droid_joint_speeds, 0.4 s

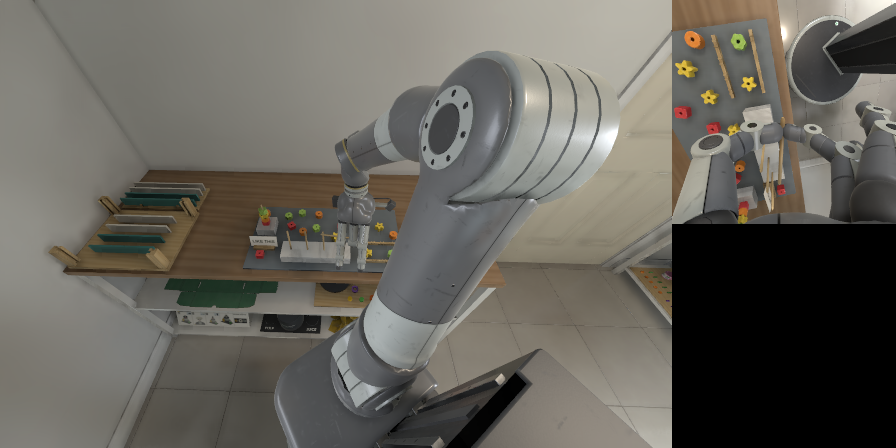R joints 97 12 71 127 -34 67 -168, 360 -191 187, -13 1 -99, -68 72 10, 0, tips 0 -13 158, 30 101 173, 0 8 160, -30 106 172. Torso joints 702. Base. Head -33 49. Camera 5 116 789, 55 -36 -75, -55 -84 0

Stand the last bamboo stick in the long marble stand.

[-0.59, 0.20, -0.35, -0.20, -0.39, 0.41, 0.88, 1.00, 0.000, 0.000, 0.000, 0.000, 0.000, 0.000, 0.000, 0.000, 0.000, 0.000, 0.000, 0.000, 0.000, 0.000, 0.000, 0.000, 0.00, 0.00]
